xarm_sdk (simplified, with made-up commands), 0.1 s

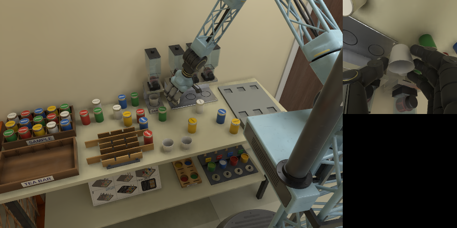R 660 360 126, 30 22 -93, -61 79 -1, 44, tips 0 -33 175, 30 28 177, 0 35 178, -30 28 177. Base. Camera -402 600 962, 73 -15 -66, -19 -98 1
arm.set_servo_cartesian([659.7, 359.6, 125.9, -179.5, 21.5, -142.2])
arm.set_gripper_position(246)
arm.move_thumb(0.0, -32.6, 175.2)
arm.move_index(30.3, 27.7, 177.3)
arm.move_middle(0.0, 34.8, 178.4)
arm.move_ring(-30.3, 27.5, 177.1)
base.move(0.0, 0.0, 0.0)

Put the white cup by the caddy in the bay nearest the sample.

arm.set_servo_cartesian([673.5, 340.7, 111.5, -179.6, 23.3, -148.6])
arm.set_gripper_position(165)
arm.move_thumb(0.0, -27.5, 174.2)
arm.move_index(30.3, 27.6, 177.4)
arm.move_middle(0.0, 26.7, 176.9)
arm.move_ring(-30.3, 27.8, 177.2)
base.move(0.1, 0.0, 0.0)
